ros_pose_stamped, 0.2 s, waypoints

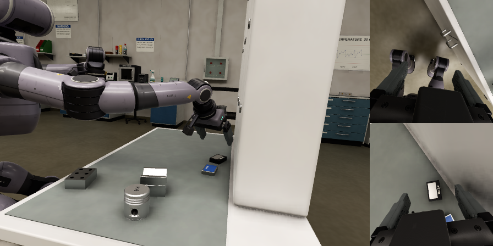R 654 -438 725, 60 25 -76, 37 -93 -1, 94. L 336 -56 784, 0 0 -100, 0 -100 0, 94. Camera 170 -989 906, 53 83 -18, 85 -53 5
right_pose: {position: {x: 0.6540, y: -0.4380, z: 0.7252}, orientation: {x: -0.922, y: -0.177, z: -0.338, w: 0.069}}
right_gripper: {position: 0.0940}
left_pose: {position: {x: 0.3364, y: -0.0564, z: 0.7844}, orientation: {x: 1.000, y: 0.000, z: 0.000, w: 0.000}}
left_gripper: {position: 0.0940}

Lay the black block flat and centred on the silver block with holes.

right_pose: {position: {x: 0.6654, y: -0.4358, z: 0.6942}, orientation: {x: -0.923, y: -0.172, z: -0.337, w: 0.067}}
right_gripper: {position: 0.0640}
left_pose: {position: {x: 0.3367, y: -0.0566, z: 0.7842}, orientation: {x: 1.000, y: 0.000, z: 0.000, w: 0.000}}
